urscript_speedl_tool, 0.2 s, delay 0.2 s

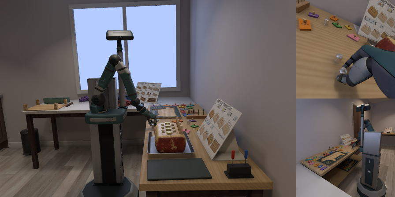R 21 530 1637, 12 97 23, 89 0 -47, 9, tips 15 29 125, 15 64 126, 6 44 72. Base. Camera 559, -1 19 98, 100 3 0

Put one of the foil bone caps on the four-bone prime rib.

speedl(in_tool([0.013, 0.008, -0.073, 0.00, 0.00, 0.00]), a=5)
rq_move(240)
set_thumb([0.000, 0.000, 0.000])
set_index([0.000, 0.000, 0.000])
set_middle([0.000, 0.000, 0.000])
set_base([0.000, 0.000, 0.00])
